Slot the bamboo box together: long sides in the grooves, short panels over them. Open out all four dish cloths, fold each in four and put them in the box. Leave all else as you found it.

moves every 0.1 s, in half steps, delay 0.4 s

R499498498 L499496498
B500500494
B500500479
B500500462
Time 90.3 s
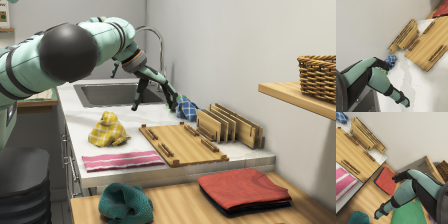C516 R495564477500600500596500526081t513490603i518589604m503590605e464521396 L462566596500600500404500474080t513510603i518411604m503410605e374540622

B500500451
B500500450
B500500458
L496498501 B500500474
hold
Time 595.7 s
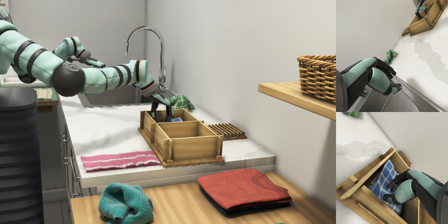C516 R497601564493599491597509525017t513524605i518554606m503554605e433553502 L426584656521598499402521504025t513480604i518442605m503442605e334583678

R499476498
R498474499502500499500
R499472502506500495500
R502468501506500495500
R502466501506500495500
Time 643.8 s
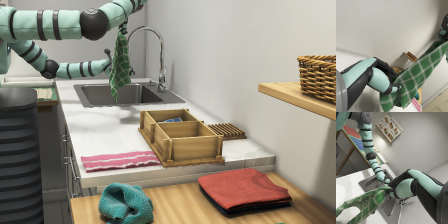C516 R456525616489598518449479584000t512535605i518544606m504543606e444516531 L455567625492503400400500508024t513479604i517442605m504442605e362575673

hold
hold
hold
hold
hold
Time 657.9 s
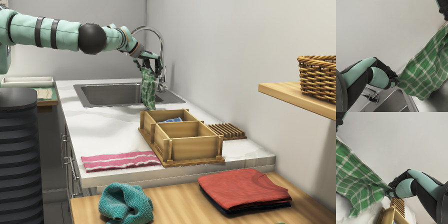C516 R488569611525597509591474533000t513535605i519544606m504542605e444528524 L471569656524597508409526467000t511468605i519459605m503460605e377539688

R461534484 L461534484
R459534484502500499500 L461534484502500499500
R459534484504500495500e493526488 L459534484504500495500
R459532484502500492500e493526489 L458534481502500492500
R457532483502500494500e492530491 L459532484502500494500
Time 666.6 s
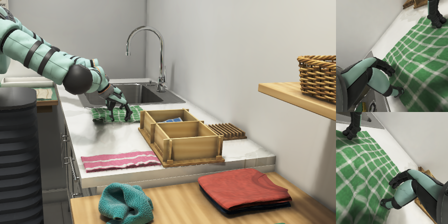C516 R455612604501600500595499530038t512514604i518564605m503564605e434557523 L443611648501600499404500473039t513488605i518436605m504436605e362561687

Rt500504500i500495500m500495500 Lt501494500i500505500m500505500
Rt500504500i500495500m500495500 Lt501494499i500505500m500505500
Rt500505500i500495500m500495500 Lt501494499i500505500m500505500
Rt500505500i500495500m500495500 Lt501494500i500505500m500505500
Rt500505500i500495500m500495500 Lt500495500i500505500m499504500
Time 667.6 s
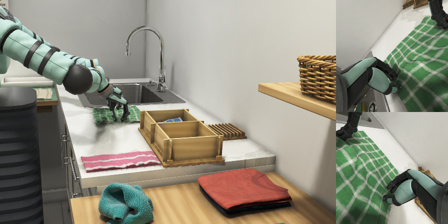C516 R455612604500600500595499530013t512524605i518549605m503549605e434557523 L443612647500600499404500474015t512479605i518451605m503451605e362561687

Rt501507500i500494498m500494500 Lt500493500i500506499m500505500
Rt501508499m501494499 Lt501493500i500506498m500505500
Rt501508498m501498499 Lt501497499i500502499
Rt501512496i499492497m501497498 Lt501492498i499505498m500502499
Rt501515495i498491496m500496497 Lt501487496i498508497m501503498
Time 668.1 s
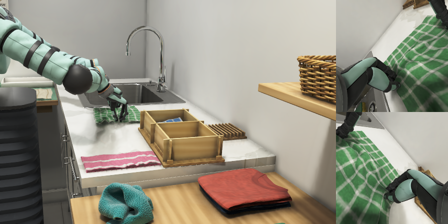C516 R455611604501600500595499530001t512528606i518542606m503541606e434557523 L443611647500600499404500474003t512473605i518458605m503457606e362561687

Lt502486496i498509497
hold
Ri500491497
hold
hold
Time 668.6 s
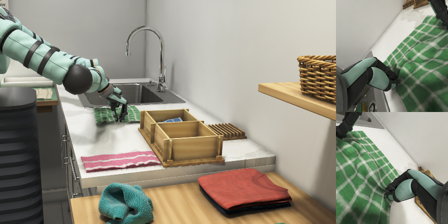C516 R455611604500600500595499530000t512530605i517542605m503541606e434557523 L443611647500600499404500474000t512472605i517459605m504460605e362561687

Rm501496498
hold
R501500498 L498502501
R501496498500502500500 L498498501
R500490500e505492504 L498492499500502500500
R498482499500502500500 L496484499
R496478499 L494476498500502500500
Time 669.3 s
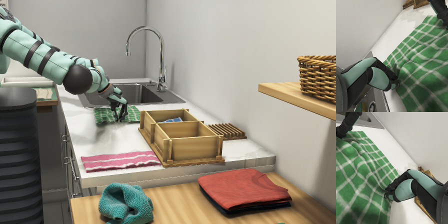C516 R455611604500600500595499530000t512529605i518541605m503541605e434557523 L443611647500600499404500474000t511472605i516459605m504460605e362561687

R498474499 L497472497e506484508
R498470499 L499470498501502498500e508482507
R501464498501502498500 L501466498
R504460499 L504460499
R504460499 L504460499
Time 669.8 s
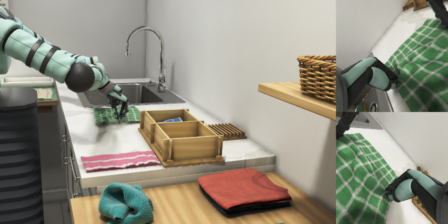C516 R455607604500600500596500528000t512529605i518541605m504541606e436554523 L443607647500600499403500475000t511471605i516460605m504459605e362559689

R506458500501500498500 L508458500501500498500
R513454500 L512452501
R516450501501500498500 L515448500501500496500
R518448503501500496500 L518448501
R518448503 L520450504501500496500
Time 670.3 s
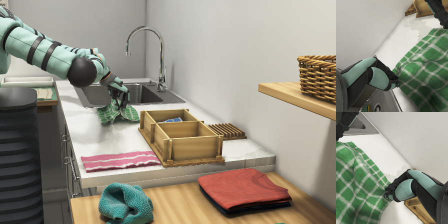C516 R457597605502600501596498527000t512529605i518541605m504541606e438550523 L445597648501600499403501476000t511471605i516460605m504459605e364554691

R520448502501500496500e512466503 L520450504
R522456502501500496500 L522454504501500496500
R526464504501500496500 L526462505502500494500
R530468505502500494500 L528468504502500494500
R530470505502500494500 L530470505502500494500
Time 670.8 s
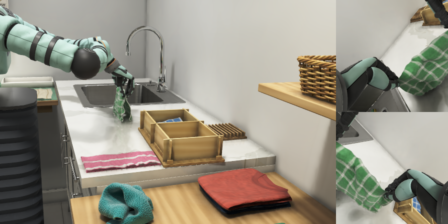C516 R462584605504600502596495527000t512529605i518541605m504541606e440542523 L450584648504600500403504476000t511471605i516460605m504459605e369548691

R526474504502500494500 L526476504
R520480502 L520480504501500496500
R510488501501500496500 L510486501
R502492501 L502492501
L498496499
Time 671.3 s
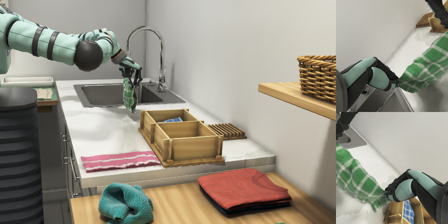C516 R471576607509600503596491527000t512529605i518541605m504541606e442538524 L459576650508600501403508476000t511471605i516459605m504459605e373544689

hold
hold
hold
hold
hold
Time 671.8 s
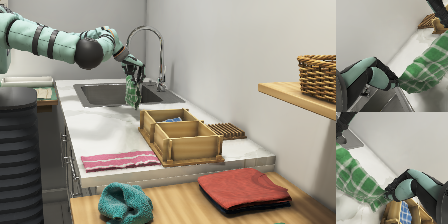C516 R472574607510599503596489527000t512529605i518541605m504541606e442537524 L460574651510600502403510476000t511471605i516459605m504459605e374544689

hold
hold
hold
R501504498501500498500 L501504498501500496500
R504512499501500496500 L504510499502500494500
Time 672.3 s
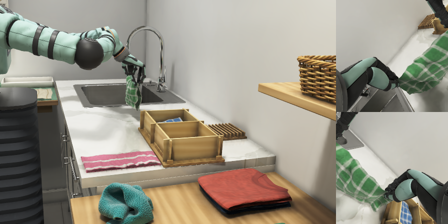C516 R472574607510599503596489527000t512529605i518541605m504541606e442537524 L460575650510600502403510476000t511471605i516459605m504459605e374544689

R509520498502500492500 L508518500502500492500
R511526499503500490500 L510526501503500490500
R508526500503500488500 L508528500503500488500
R501526498503500488500 L500526500503500488500
R485522494505500489500 L485522495503500488500
R469520491505500491500 L470520489503500490500
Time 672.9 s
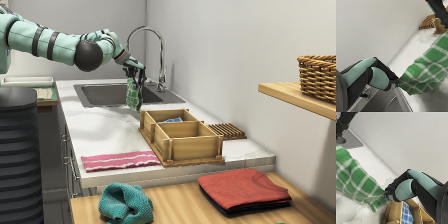C516 R474578607514599504595485527000t512529605i518541605m504541606e441540524 L462578651514599503404515476000t511471605i516459605m504459605e373547688

R462518489503500490500 L462518487503500490500
R460518488503500490500 L460518488503500490500e472518509
R460520488502500492500 L462520489503500490500
R462522489502500492500e490522491 L462522489502500492500
R464526489503500490500e490524493 L464526489503498490500
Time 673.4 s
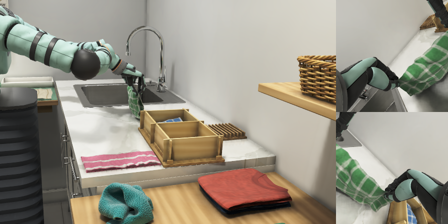C516 R472585606524597507593475526000t512529605i518541605m504541606e439547521 L459585650524597505406525476000t511471605i516459605m504459605e367554689

R464528489503500488500e485530494 L464528489503498488500
R464530487503500488500e483532493 L464530489503500488500
R464530487503500488500e483530495 L464530489503500488500
R464532489503500488500 L464532487503500490500
R464530489503500488500 L466530488503500490500
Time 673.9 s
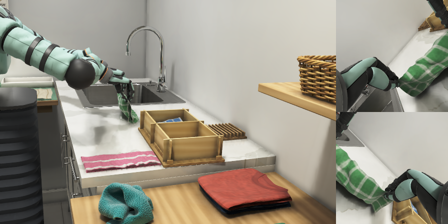C516 R461592604533594510590466526000t512529605i518541605m504541606e435555519 L449592647533594508409534476000t511471605i516459605m504459605e358561690

R464532489503500490500 L466530488503500488500
R465530490503500490500 L465530490503500488500
R470528489503500490500 L467526490503500490500
R474522490503500490500e485518500 L472522490503500490500
R477516493502500492500 L478518491502500492500
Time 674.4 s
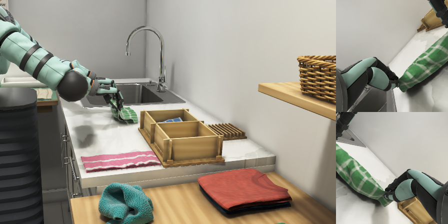C516 R452601601543590513586455525000t512529605i518541605m504541606e429564517 L440601644543590510413544477000t511471605i516459605m504459605e348569688

R483514495502500494500 L483514495502500494500
R487510496502500494500 L487510496502500494500
R488506497 L490506497e496500501
R493502496501500498500
R499498498 L497498497
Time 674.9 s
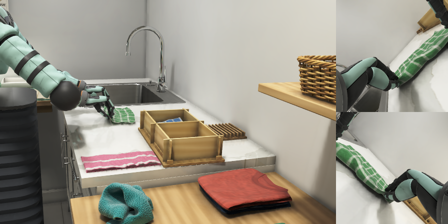C516 R445608599550585515582448524000t512529605i518541605m504541606e425570517 L433608642550585512417552479000t511471605i516459605m504459605e341574687

hold
hold
Rt502514496
Rt501509497i499498499m500500499 Lt502492497i501502499m499498499
Rt501499499i500511502m500510500 Lt502501499i502489502m499490500
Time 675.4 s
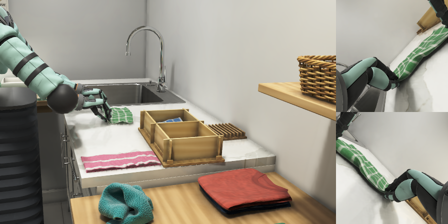C516 R443610599552584515581446523000t512529605i518541605m504541606e424571516 L431610642552584513418554479000t511471605i516459605m504459605e340574687

Rt501493499i500515501m500511499 Lt501507500i501485501m500488500
Rt501491499i500517501m500515500 Lt501510500i500483500m500486500
Ri500511498m500510500 Lt500507500i500491499m500491500
Rt500496500
Ri500502499m500501500 Lt500503500
hold
